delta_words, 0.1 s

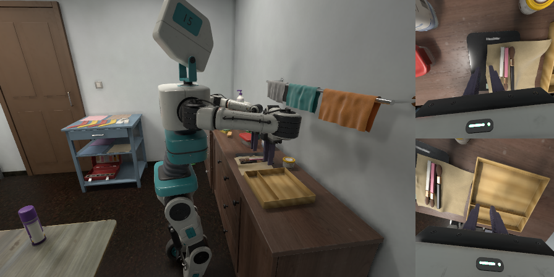R 302 465 910, 0 100 0, 25 0 -97, 31. L 294 514 1192, -1 100 0, 15 0 -99, 26. Base. Camera 588, -1 35 94, 100 2 0

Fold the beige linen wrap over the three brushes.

R left 6 away 7 cw 1 close 3 L right 3 near 2 tipaway 0 B500500500
